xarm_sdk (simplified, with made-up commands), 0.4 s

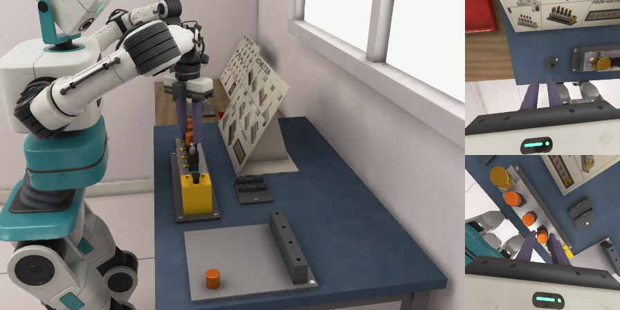R 372 -78 149, 0 0 -100, 71 -70 0, 36. L 353 284 180, 0 0 -100, 7 -100 0, 21. Base. Camera 294 -1216 627, 15 89 -43, 99 -17 -1
right.set_servo_cartesian([372.3, -78.0, 148.6, 180.0, 0.0, 45.4])
right.set_gripper_position(238)
left.set_servo_cartesian([352.8, 284.4, 179.6, 179.9, -0.1, 3.8])
left.set_gripper_position(137)
base.move(0.0, 0.0, 0.0)

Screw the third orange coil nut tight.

right.set_servo_cartesian([372.6, -78.2, 148.7, 180.0, -0.1, 93.1])
left.set_servo_cartesian([353.0, 284.3, 179.7, 179.9, -0.1, 3.8])
